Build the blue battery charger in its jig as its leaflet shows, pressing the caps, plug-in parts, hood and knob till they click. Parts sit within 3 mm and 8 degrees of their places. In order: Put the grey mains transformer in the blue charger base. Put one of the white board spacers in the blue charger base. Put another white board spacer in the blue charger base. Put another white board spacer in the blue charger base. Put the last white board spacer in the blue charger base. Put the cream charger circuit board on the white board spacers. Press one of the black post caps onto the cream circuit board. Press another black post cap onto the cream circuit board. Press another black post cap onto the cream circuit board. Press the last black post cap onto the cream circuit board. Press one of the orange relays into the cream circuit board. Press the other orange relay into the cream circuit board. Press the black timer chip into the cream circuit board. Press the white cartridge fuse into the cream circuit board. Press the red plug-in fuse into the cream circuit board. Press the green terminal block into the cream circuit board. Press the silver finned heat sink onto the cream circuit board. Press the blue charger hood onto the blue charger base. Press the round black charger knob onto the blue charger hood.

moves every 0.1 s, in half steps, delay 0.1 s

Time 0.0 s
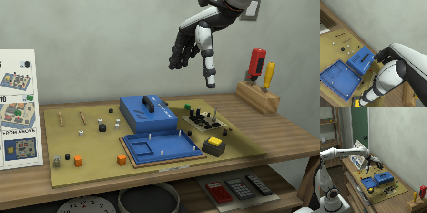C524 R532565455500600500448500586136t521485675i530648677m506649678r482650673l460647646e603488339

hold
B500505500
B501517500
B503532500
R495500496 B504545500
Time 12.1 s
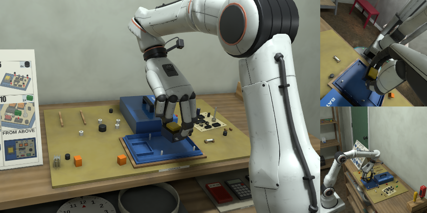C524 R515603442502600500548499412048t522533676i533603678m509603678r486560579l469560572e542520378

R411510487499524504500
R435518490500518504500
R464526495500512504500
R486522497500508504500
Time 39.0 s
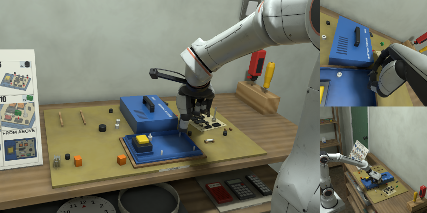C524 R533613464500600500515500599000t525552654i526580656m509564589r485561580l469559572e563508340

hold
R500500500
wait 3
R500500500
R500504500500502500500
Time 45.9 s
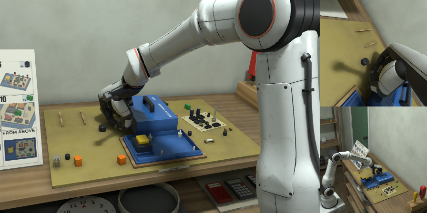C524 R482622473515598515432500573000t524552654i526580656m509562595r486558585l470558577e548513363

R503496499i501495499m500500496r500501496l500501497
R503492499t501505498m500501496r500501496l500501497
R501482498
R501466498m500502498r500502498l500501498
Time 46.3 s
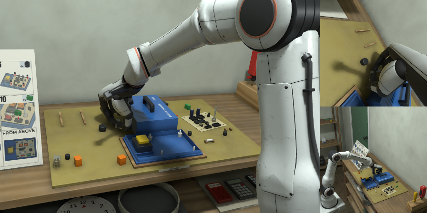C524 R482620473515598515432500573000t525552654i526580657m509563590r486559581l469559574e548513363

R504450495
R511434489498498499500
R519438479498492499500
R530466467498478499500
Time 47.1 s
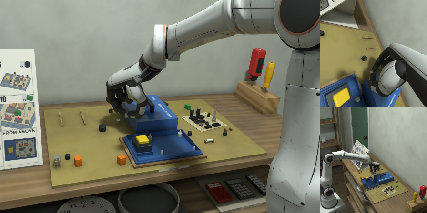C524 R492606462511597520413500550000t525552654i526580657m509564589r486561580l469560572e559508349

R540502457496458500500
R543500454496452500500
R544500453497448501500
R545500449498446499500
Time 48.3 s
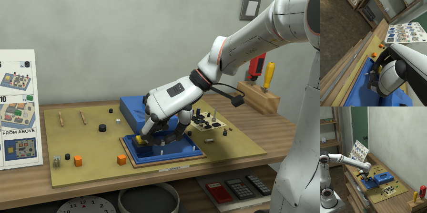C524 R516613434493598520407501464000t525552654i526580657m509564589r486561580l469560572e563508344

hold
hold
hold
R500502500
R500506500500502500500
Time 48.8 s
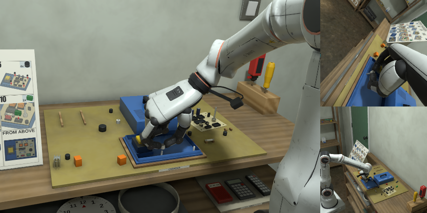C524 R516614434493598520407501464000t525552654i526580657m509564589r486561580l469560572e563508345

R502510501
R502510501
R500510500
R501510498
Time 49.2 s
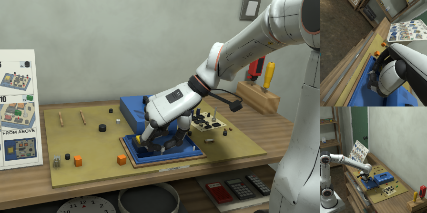C524 R516616434493598520407501464000t525552654i526580657m509564589r486561580l469560572e563508346

R501510498
R500510500
R500510500
R501508498
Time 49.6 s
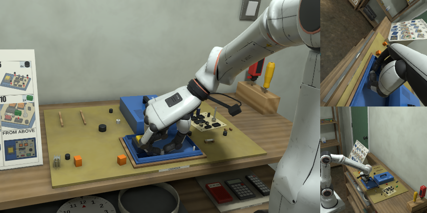C524 R516619434493598520407501464000t525552654i526580657m509564589r486561580l469560572e563508347

R501508498
R503510499
R502508501
R500504500t502505498i500494497r499501499
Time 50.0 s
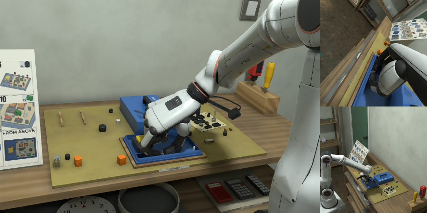C524 R516621434493598520407501465000t525552654i526580657m509564589r486561580l469560572e562508348

hold
hold
Ri501496498
R500498500t500502499i500498499
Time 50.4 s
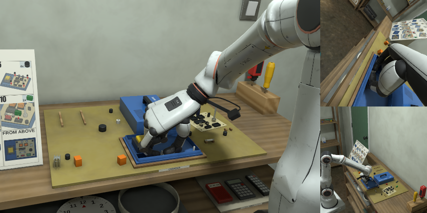C524 R516621434493598520407501464000t526552654i526580656m509564589r485561579l469560572e562508348

R500496500t500499500i500501500
R501496498
R501494498t500498500i500502500
R502490501t500498500i500502500
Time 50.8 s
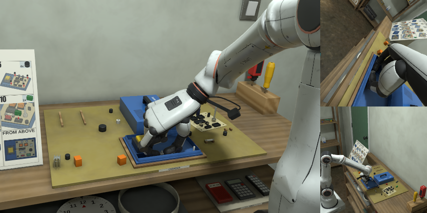C524 R516620434493598520407501464002t525549654i526582657m509564589r485561579l469560572e563508348

R502476501t500496500i499504500
R500458500t500497500m500499504r500499502l500499502
R499436504t499499500i499503500m500498509r501495505l501497507
R493428512500504500500t499500500m500498510r500499507l501498505
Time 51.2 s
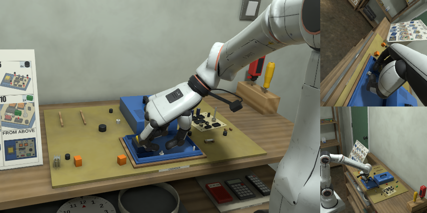C524 R516611435493598520407501465007t525547654i525586657m509562594r486559582l469558575e563508344

R473448537502520501500i500501500m500500509r500499505l501498507
R456476560506540500500m500500507l501499506
R449494566508552501500m500500503r500500503l501498504
R450496562510556502500m500500502r500500503l501500502
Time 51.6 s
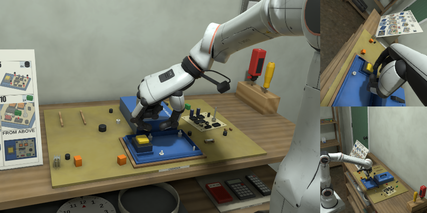C524 R507604447501597524400502495007t524547654i525587657m509561604r486558589l470556583e563508344

R457498556512554502500r500500503l501500502
R460500553515552501500m500500502r500500503
R465500547513546501500r500500503
R468498539513540501500
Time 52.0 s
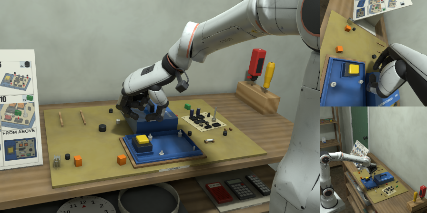C524 R499604459511596527405502532006t524547654i525587657m509561606r486558592l470556585e561508344

R469498535511536500500r500499502
R473498532509532499500
R474498533509530499500
R475498531510530497500
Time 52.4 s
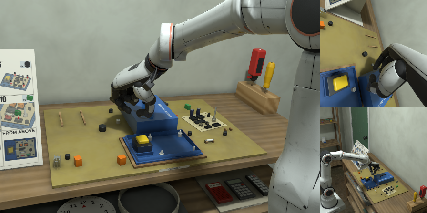C524 R494604465518594528414502552006t524547654i525587657m509561606r486557594l470556585e559508348

R473500530508528497500
R471500536508528497500
R469500542508530497500
R466500543508532497500
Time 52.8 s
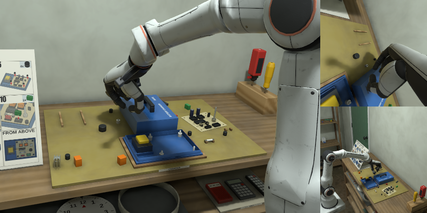C524 R489604473527593526428501570006t524547654i525587657m509561606r486557594l470556585e552510355

R470514540506528496500
R472536541505520498500
R480550529505512498500
R493550512
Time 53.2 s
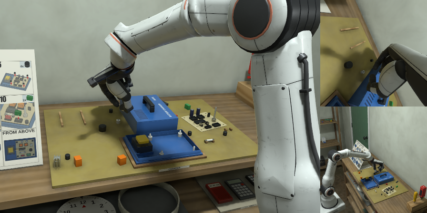C524 R483612482533592523441501581006t524547654i525587657m509561606r486557594l470556585e543514364

R500532500
hold
R501502498
hold
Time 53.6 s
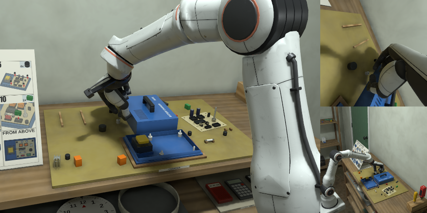C524 R483615482533591524441500581006t524547654i525587657m509561606r486557594l470556585e542515365

hold
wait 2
R502504501
R504508500
R504510500499502502500
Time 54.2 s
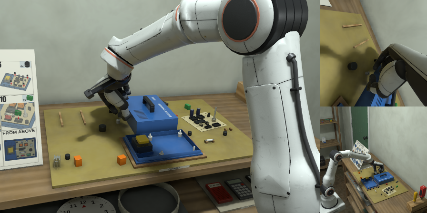C524 R483616482533591524441500581006t524547654i525587657m509561606r486557594l470556585e542515366

R503508499
R503510499
R503510499
R503508499502500501500
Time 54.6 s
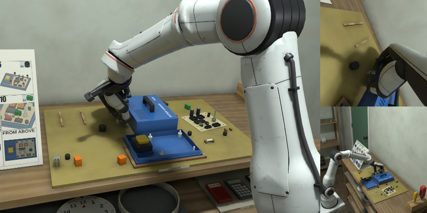C524 R483618482533592523442500581006t524547654i525587657m509561606r486557594l470556585e542516367

R501508498
R501510498
hold
R503502499
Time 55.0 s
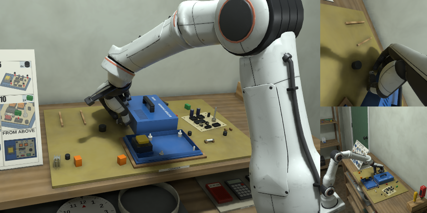C524 R483621482532591524442499581006t524547654i525587657m509561606r486557594l470556585e541516367

hold
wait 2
Rt500505501i501495500
hold
Rt500504500i500495500
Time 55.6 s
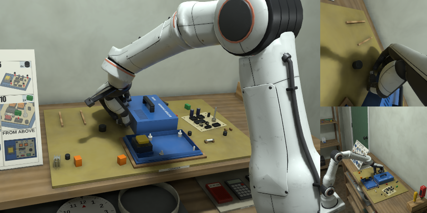C524 R483621482532591524442499581003t524549655i526585657m509561606r486557594l470556585e541516367

Rt500503500i500495500
Rt500498499i500499499
Rt500501498i500498498m500500499r500500499l500500499
Rt501503497i501496497m500500496r500500496l500500496
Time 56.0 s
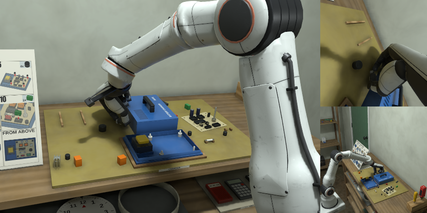C524 R483621482532592524442499581000t524550655i526582657m509561606r486557594l470556585e541516367

Rt501504498m500499495l501500496
Rt500502500i500499500m500500495r500500496l501501496
Ri500499500m500500495r500500496l501501496
Rm500500496r500500496
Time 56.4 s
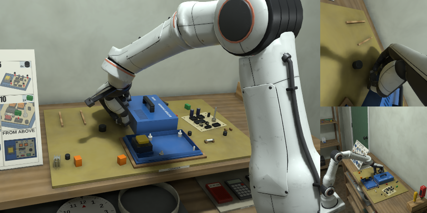C524 R483621482532591524442499581000t525551654i526581656m509561599r486557588l470557579e541516367

Ri500498499m500501496r500501497l500501497
Rr499502498
R502496501
R503490499
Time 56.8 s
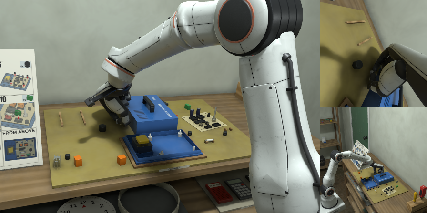C524 R483621482532591524442499581000t524551654i526581656m509562595r486558585l470558577e541516367

R501482498
R501468498500502500500
R503452499500506500500
R503436497500508500500
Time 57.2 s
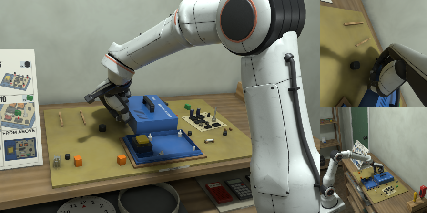C524 R483616482533591524443499582000t524551654i526581656m509562595r486558585l470558576e543515365

R520434486498510499500
R546440470498512499500t500503499i500497499r500501499
R570460456500514500500
R582482448500516500500m500500499l500500499
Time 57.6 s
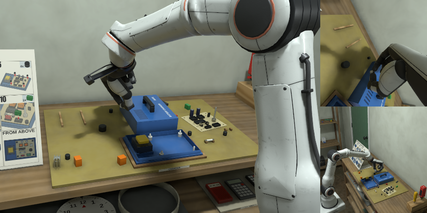C524 R490603477534592521449499586000t524551654i526581656m509562595r486559584l470558576e549511357

R585496445498516499500t501504499i501496499m500501498r500501498l500501498
R585500445497516497500t501504498i501496498m500501497r500501497l500501498
R585500445497516497500t501505498i501495498m500501496r500501497l500501498
R586500443499512497500r499501497l500501498
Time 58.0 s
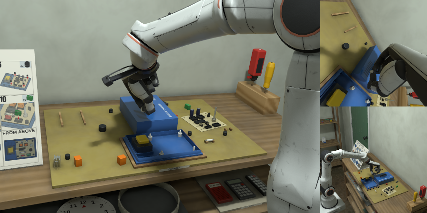C524 R508602465536592517459499591000t525552654i526580656m509563592r486560582l469559574e560508343

R588500444499508497500
R587500446t500506498i501494498m500500499r500501499
R585502445
R584506444
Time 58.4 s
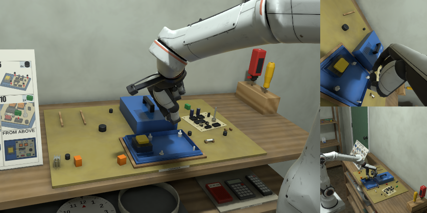C524 R526602453537592516464499593000t524552654i526580657m510564590r486561580l468560573e570508327

R575518450
R560536461
R536546478
R516544491t501505498i501495497
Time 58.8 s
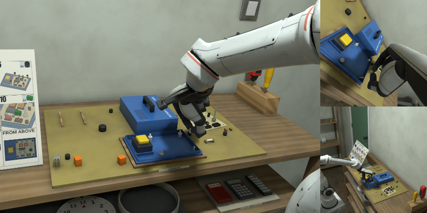C524 R541607443537592515464499593000t524552655i526580657m510564589r486561580l468560573e574511316

R503532497t501504498i501496497
R501514498498500499500t500502499i500498499m500500501r499500501l501499501
Rm500499503r500499502l501499502
Rt500503499m500499504r500499503l501499503
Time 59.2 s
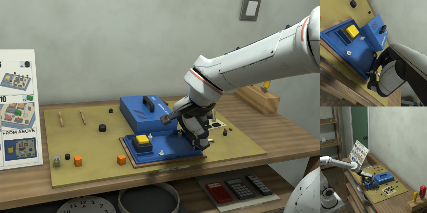C524 R542613442538592514464500593000t524551655i526580657m510564590r486561580l469559573e573510318

Rl501499502
R500500500
R501504503496502499500
R501506503494502498500t501503499m500500502r500499501l501500501
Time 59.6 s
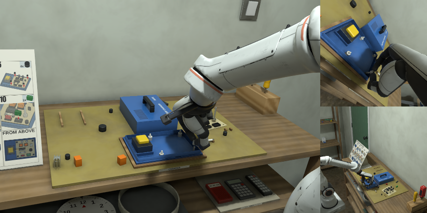C524 R542613442538592514464501593000t524551655i526580657m510563593r486560583l469558576e572510319

R501506503494502498500
R502506501
R502508501
R502508501
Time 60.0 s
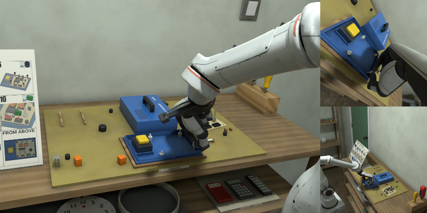C524 R542614443539592510465504594000t525551655i526580657m510562595r486559584l470558576e571509321

R500510500
R500508500
hold
hold
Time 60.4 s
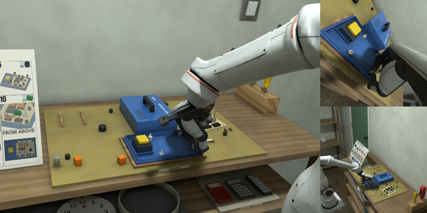C524 R542616443539592510465504594000t525551655i526580657m510562595r486559584l470558576e571509322

hold
Rt500501499i500498499
R502498501t499500500i500499500
Rt500499500i500501500
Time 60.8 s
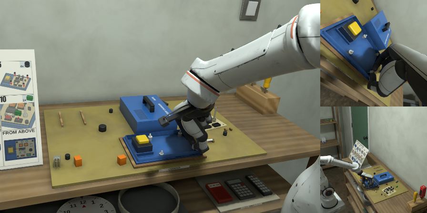C524 R542616443539592510465504594000t524551655i526581657m510562595r486559584l470558576e571509322

R500496500t500498500i500502500
R500494500i500503500
R500490500t500497500i499503500
R502486501t500492500i499508500m500500503r500499503l500499502
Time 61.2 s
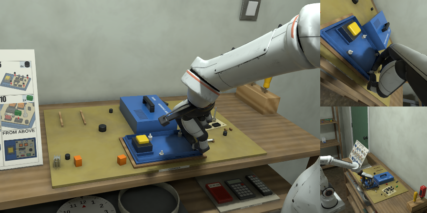C524 R542615443539591510465504594004t524548655i525584657m510563595r486559584l470558576e571509321

R501482503499498502500t499487501i498513499m499501505l500498505
R501480503499496502500t498484502i498516500m499501505l500498506
R502480505499494502500t495485511i497516510m500499506r500500503l501499505
R505484515499492504500t497487518i497516521m500499505
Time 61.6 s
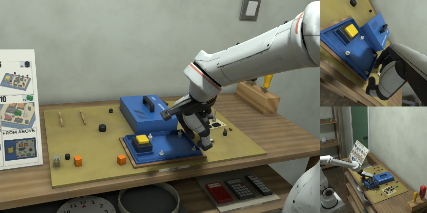C524 R542612443538592511463504593027t523533657i523600658m509563601r486558587l469555582e572510319

R507488526498490506500t502486516i499511516r500500503l501500502
R510488536498486506500t502482510i500514508m500500502r500500503
R511488538497486507500t501482504i501516502r500500503
R512488541497484507500t501488501i500513501r500500503
